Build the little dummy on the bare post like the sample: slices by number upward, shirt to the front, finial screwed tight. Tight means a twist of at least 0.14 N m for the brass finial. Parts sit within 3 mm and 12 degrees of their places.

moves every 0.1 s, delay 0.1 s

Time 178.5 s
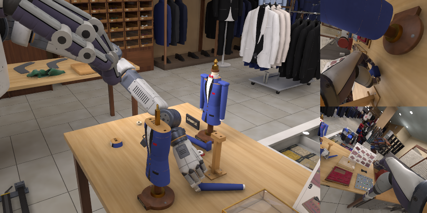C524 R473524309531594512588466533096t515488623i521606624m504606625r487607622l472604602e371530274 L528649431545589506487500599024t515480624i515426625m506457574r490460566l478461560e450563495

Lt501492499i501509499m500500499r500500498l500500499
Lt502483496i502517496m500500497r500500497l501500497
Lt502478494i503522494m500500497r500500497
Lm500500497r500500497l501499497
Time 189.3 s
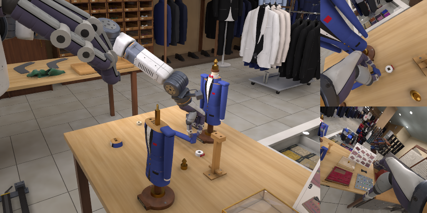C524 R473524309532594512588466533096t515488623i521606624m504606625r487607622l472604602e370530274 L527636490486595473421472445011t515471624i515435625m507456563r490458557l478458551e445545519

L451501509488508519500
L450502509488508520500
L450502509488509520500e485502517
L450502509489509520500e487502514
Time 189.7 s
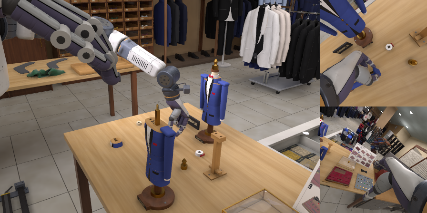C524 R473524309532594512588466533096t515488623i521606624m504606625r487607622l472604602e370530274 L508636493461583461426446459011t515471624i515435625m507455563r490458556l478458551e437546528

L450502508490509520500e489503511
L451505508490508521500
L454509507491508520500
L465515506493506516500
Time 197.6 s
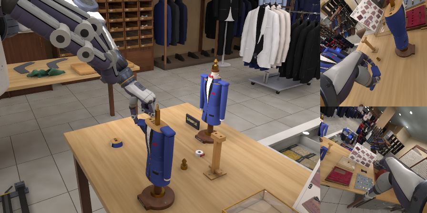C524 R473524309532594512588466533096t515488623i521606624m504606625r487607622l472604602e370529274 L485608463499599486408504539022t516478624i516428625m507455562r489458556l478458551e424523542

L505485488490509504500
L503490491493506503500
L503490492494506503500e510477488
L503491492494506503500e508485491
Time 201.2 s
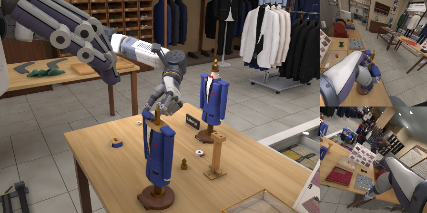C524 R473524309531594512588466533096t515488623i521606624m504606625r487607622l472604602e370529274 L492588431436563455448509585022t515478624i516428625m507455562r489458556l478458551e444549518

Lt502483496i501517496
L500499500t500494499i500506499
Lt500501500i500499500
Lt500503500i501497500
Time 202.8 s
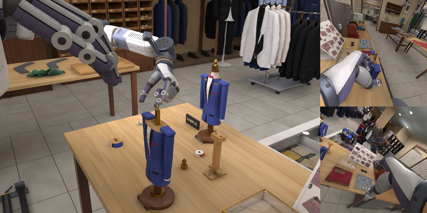C524 R474524309531594512588466533096t515488623i521606624m504606625r487607622l472604602e370529274 L489584444451568445431508572036t515488624i515418625m506457574r490459565l478461559e431543535

L472528537507476497500
L472529536507476497500
L473529536507476498500
L473531536507476498500
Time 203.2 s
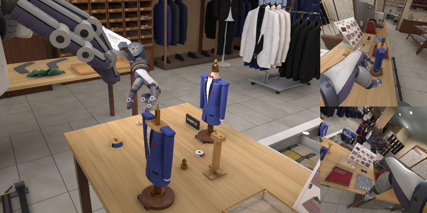C524 R473524308532594512588466533096t515488623i521606624m504606625r487607622l472604602e370529274 L480596458473575439412506546036t515488624i515418625m506457574r490460566l478461559e410540548

L476526532506479499500
L480521526505483499500
L485516521505486500500e481486507
L487515518504488500500e484490505
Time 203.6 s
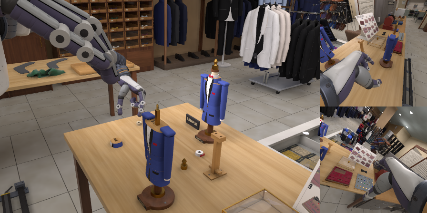C524 R473524309532594512588466533096t515488623i521606624m504606625r487607622l472604602e370529274 L472605469489579440403504524036t515488624i515418625m506457574r490460566l478461559e398535553

L487515518504488500500e480499504
L486516518504488501500
L485517520504487501500
L485516521504486500500
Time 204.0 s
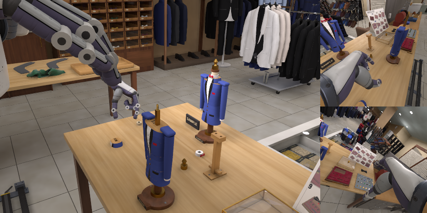C524 R473524308531594512588466533096t515488623i521606624m504606625r487607622l472604602e370530274 L467610476498582443400503508036t515488624i515418625m506457574r490460566l478461559e390535555

L484519522505485501500
L483521524506483501500
L481525527506481502500
L479528529506479502500
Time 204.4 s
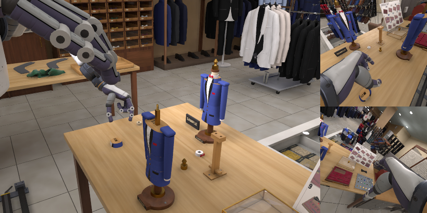C524 R473524308531594512588466533096t515488623i521606624m504606625r487607622l472604602e370530274 L461619485508586450401501487036t515488624i515418625m506457574r490460566l478461559e383534556

L479532530506477502500
L481536528506478503500
L486537524505481503500
L493535517503488502500
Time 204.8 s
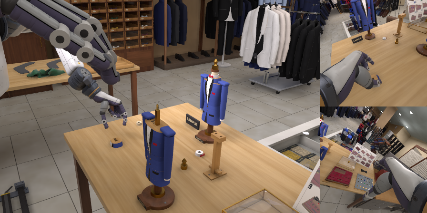C524 R473524309532594512588466533096t515488623i521606624m504606625r487607622l472604602e370530274 L454632496518590460408500460036t515488624i515418625m506457574r490460566l478461559e382537556

L499527511502494501500e505517497
L502515504e501512498
Le499506499
L500500500
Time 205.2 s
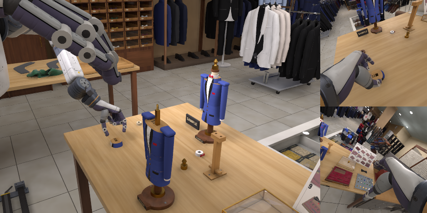C524 R473524309531594512588466533096t515488623i521606624m504606625r487607622l472604602e370529274 L454639499519591462411500455036t515488624i515418625m506457574r490460566l478461559e383542555

hold
L500500500
L500510500
L500523500t500496500i500504500
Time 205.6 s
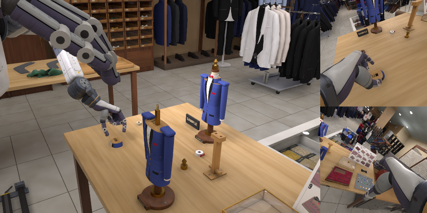C524 R473524308531594512588466533096t515488623i521606624m504606625r487607622l472604602e370529274 L454640499519591462411500455036t515488624i515418625m506457574r490460566l478461559e384542555

L500529500t500495500i500505500
L500525500i500505500
L500515500500499500500t500496500i500505500
Lt500496500i500504500
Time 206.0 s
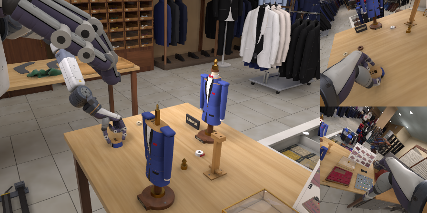C524 R473524309531594512588466533096t515488623i521606624m504606625r487607622l472604602e370529274 L454649499519591462411500455028t515483624i515424625m506457574r490460566l478461559e386549553

Li500504500
Lt500499500i500502500
Lt501491499i501509499m500500498r500500499l501500499
Lt501484497i502516497m500500497r500500497l501500497
Lt501480496i502519496m500500497
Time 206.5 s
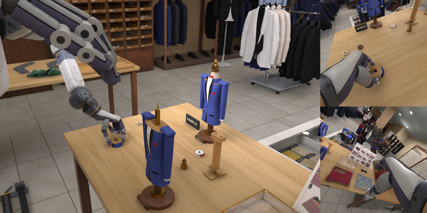C524 R473524309531594512588466533096t515488623i521606624m504606625r487607622l472604602e370529274 L454649499519591462411500454025t515481624i515426625m506457572r490460565l479461558e386549553

Lt501479495i502520495m500500497r500500497l501500497
Li502520495m500500497r500500497l501500497
Lm500500497
Lm500500497r500500497l500500498
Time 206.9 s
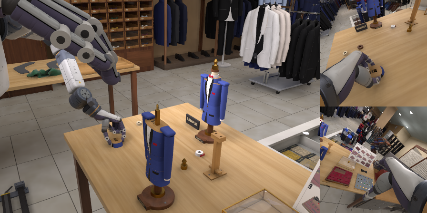C524 R473524309531594512588466533096t515488623i521606624m504606625r487607622l472604602e370529274 L454649499519591462411500454024t515480624i515427625m506457569r490460561l479461555e386549553

L501495499
L503481497m500500497r500499497l500499498
L507467491
L514459480m500500497
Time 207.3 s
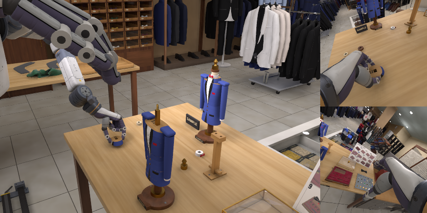C524 R473524309531594512588466533096t515488623i521606624m504606625r487607622l472604602e370529274 L454645499519591463411500454024t515480624i515426625m506457566r490460558l479460553e386548553

L521457471500499500500t502480496m500499498r500499499l500499499
L526456465
L527456464500499500500e522505495
L527456464500499500500m500499499r500499499l500499499
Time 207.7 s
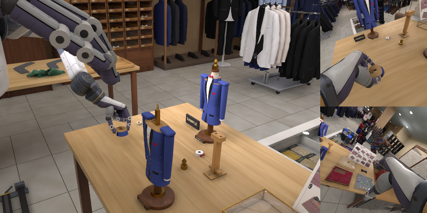C524 R473524308531594512588466533096t515488623i521606624m504606625r487607622l472604602e370529274 L464627486520591463412500453024t515480624i515427625m506456563r490459557l478459551e390546553

L527456464500498500500
L526456464
L526456464
L526456464500499500500
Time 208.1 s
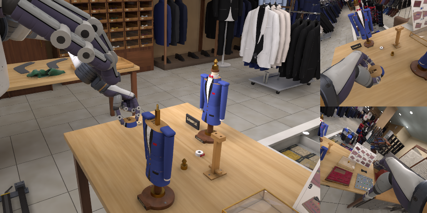C524 R473524309531594512588466533096t515488623i521606624m504606625r487607622l472604602e370529274 L474610472521591463413500451025t515480624i515427625m506455562r490458556l478458551e402550549

L527457464
L527456464500498500500e548504476
L527456463
L526456462500498500500
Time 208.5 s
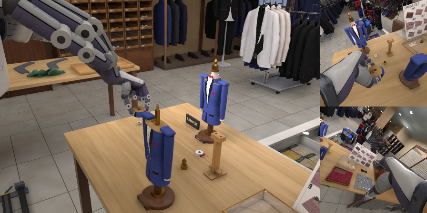C524 R473524309531594512588466533096t515488623i521606624m504606625r487607622l472604602e370529274 L484593459521591464414500450025t515480624i515427625m506455562r490458556l478458551e419552540

L524458459
L521460457500499500500
L518462453500499500500e547492456
L515465451500498500500e545488452
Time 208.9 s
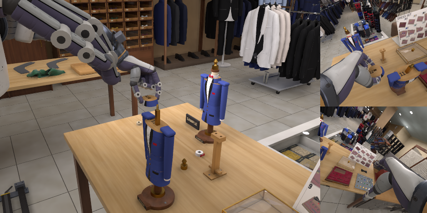C524 R473524309531594512588466533096t515488623i521606624m504606625r487607622l472604602e370529274 L492578443521591464414500448025t515480624i515427625m506455562r490458556l478458551e438551525

L512467449e541486450
L510471450e535487449
L508480457500499499500e526490456
L506497471
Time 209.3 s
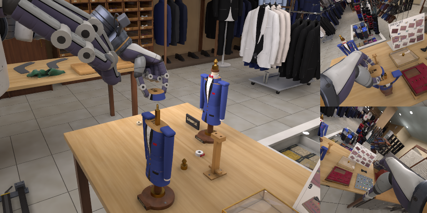C524 R473524308531594512588466533096t515488623i521606624m504606625r487607622l472604602e370529274 L497566424522591464415500447025t515480624i515427625m506455562r490458556l478458551e451546507

L503509485
L501510495
hold
hold
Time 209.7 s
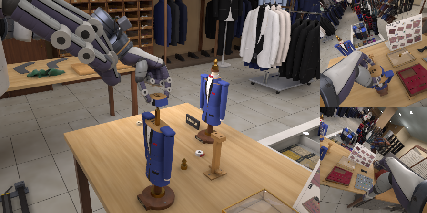C524 R473524309531594512588466533096t515488623i521606624m504606625r487607622l472604602e370529274 L497569420523591464416500446025t515480624i515427625m506455562r490458556l478458551e453547503

hold
L500500499500501500500
L500502500500502501500
L500507501
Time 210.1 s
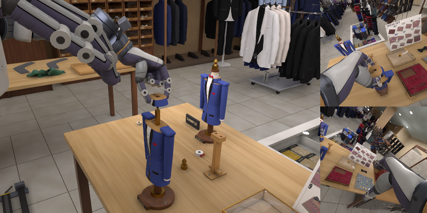C524 R473524308531594512588466533096t515488623i521606624m504606625r487607622l472604602e370529274 L497569420522591464415500447025t515480624i515427625m506455562r490458556l478458551e453547503

L500512501500501500500
L500514500
L500515500
L500521500
